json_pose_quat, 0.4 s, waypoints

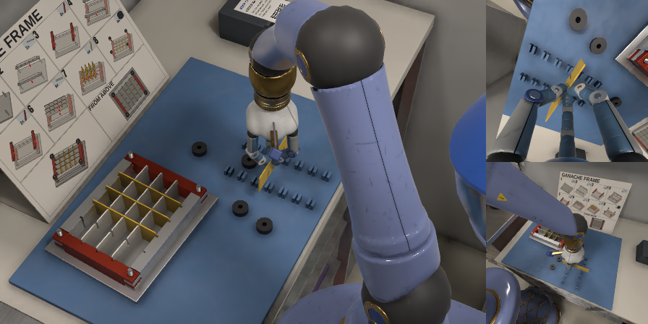R 380 -252 888, 0 -1 -100, 100 1 0, 0, tips 0 -8 147, 6 5 146, -6 5 146. Base. Camera 6 505 1912, 31 -55 -78, -88 -48 -2
{"arm": {"position": [0.380, -0.252, 0.888], "rotation": [0.003, 0.703, 0.711, -0.004], "gripper": 0.000, "thumb": [0.000, -0.008, 0.147], "index": [0.006, 0.005, 0.146], "middle": [-0.006, 0.005, 0.146]}, "base": [0.000, 0.000, 0.000]}

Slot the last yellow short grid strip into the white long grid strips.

{"arm": {"position": [0.425, -0.178, 0.928], "rotation": [-0.001, 0.625, 0.780, -0.001], "thumb": [0.000, 0.003, 0.140], "index": [-0.008, -0.005, 0.137], "middle": [0.007, -0.004, 0.137]}}
